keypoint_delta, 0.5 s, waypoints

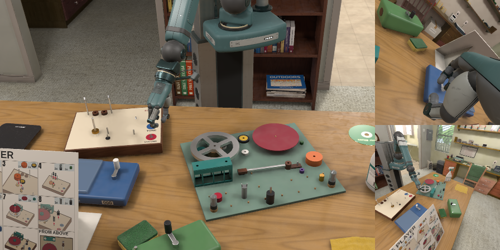R -139 771 1118, -8 99 -15, -47 -17 -87, 13, tips 18 27 106, 17 67 107, 6 43 74. Base. Camera 924, -4 57 82, 100 6 0

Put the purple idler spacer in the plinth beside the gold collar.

R501500500502501504498499496t500499500i500500500m500500501 B537505673
